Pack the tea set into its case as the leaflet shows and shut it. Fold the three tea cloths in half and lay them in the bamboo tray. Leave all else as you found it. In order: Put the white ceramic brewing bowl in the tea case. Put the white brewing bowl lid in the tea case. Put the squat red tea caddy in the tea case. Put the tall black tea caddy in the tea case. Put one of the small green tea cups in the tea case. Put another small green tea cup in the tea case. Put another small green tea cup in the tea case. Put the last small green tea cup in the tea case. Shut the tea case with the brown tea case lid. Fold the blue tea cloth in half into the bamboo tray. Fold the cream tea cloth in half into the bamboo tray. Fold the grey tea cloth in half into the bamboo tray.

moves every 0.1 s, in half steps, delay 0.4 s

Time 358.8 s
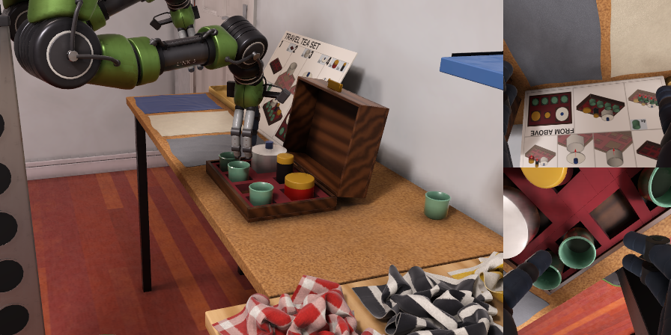C521 R499596532500600500477500403066t500458645i512541647m488541647e427537462 L463568623526597502490500599126t500575645i512426647m488426647e379541564

R576498396
R578498400
R583498407
R591500416500504498500
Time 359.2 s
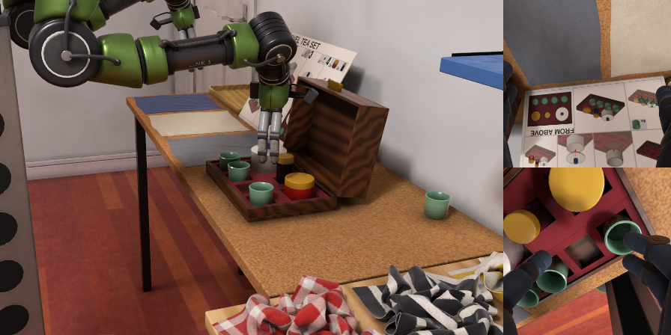C521 R513592516501600501484501401066t500458645i512541647m488541647e428538470 L463568623526597502490500599126t500575645i512426647m488426647e379541564

R600502427500510498500
R608506438499512496500
R612508449499514496500
R616510461499514496500
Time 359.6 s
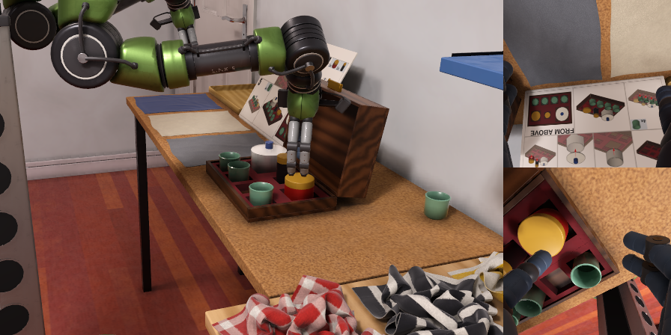C521 R524592502500600501485501401066t500458645i512541647m488541647e437540476 L463568623526597502490500599126t500575645i512426647m488426647e379541564

R620512474499516496500
R618514495499516494500
R618514517501518494500
R612514536501518494500
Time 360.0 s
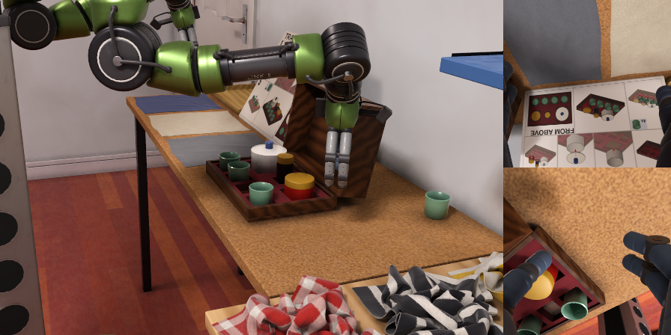C521 R540593491501600501481501402066t500458645i512541647m488541647e452541477 L463568623526597502490500599126t500575645i512426647m488426647e379541564

R608512549501518494500
R601512556501516494500
R591512557499516494500
R581512555499514494500
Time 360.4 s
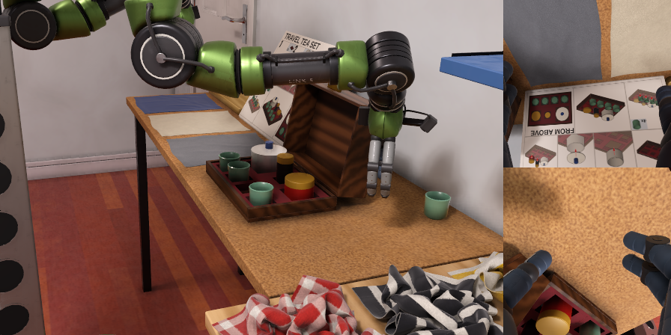C521 R562596488503600501471502404066t500458645i512541647m488541647e468539476 L463568623526597502490500599126t500575645i512426647m488426647e379541564

R572514550499512494500
R561514544501510496500
R550514539502508498500
R539514531502508498500
